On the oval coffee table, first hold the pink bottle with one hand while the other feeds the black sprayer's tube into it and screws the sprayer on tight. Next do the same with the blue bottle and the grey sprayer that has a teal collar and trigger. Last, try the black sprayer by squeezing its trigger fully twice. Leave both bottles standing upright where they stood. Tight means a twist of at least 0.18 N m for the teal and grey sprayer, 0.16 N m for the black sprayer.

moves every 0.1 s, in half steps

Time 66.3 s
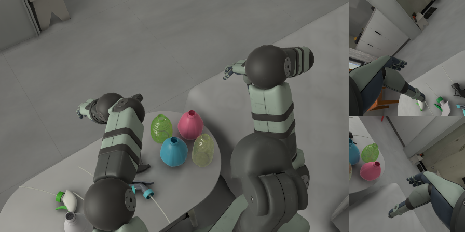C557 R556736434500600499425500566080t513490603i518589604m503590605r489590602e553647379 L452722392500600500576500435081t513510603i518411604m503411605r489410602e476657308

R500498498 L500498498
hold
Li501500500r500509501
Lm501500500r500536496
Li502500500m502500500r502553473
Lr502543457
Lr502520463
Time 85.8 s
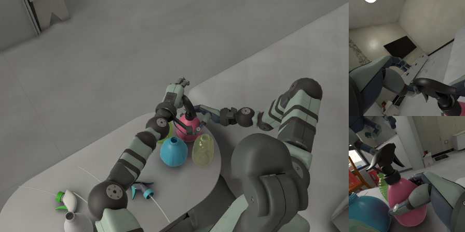C557 R517779425417524450449499586072t514491604i519574605m505579605r491583602e599714411 L514748436531573560486566427055t511496604i520428605m505428605r491466555e468707328

L545500523t500497500
L547498509t501497501
L539498496t502497501
L530498490e506504503
L520492491t503499500
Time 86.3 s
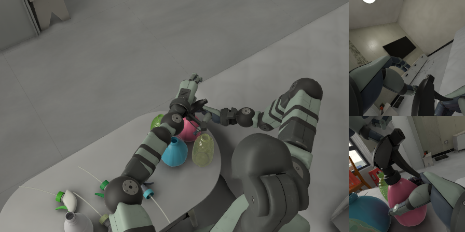C557 R517779425416524451449499586073t514491604i519574605m505579605r491583602e599714411 L524747438531573561486567427050t510491605i520428605m505428605r491466555e475708331

L509484493t504500500
L490474488498498498500t504501500
L466464481497496495500t501502500
L436462466493494491500
L416466453490492488500
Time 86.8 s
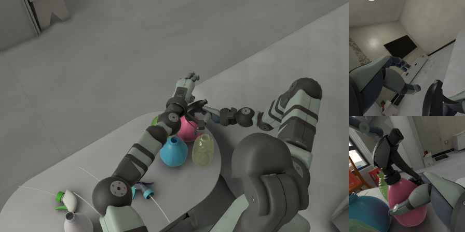C557 R517779425417524450449499586072t514491604i519574605m505579605r491583602e599714411 L519740434532574559490565424051t513492605i520428605m505428605r491466555e467701327

L409470442484490486500t499501500
L417474433477486480500e426466439
Rt494535502 L446482429471480476500
L481496435470474469500
L527518455475464464500
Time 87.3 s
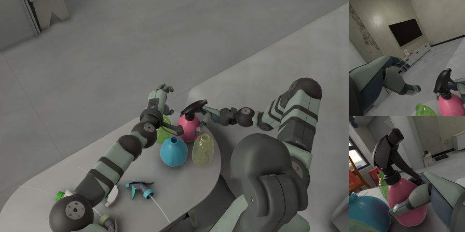C557 R517779425417524450449499586073t514491604i519574605m505579605r491583602e599714411 L502735417539578549515547413052t513493605i520428605m505428605r491466555e450692313

L560540478483456463500
L570558506493454463500
L559564527501456464500
L536552532502466472500
L515534524501478482500
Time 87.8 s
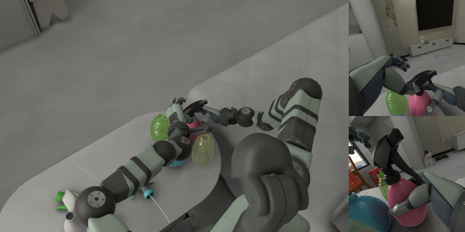C557 R517779425417524450449499586073t514491604i519574605m505579605r491583602e599714411 L516749419543568559559529425052t513493605i520428605m505428605r491466555e461705324

L502516512501490490500
hold
L500500500
hold
L502500500t500499500i500502500m500502500
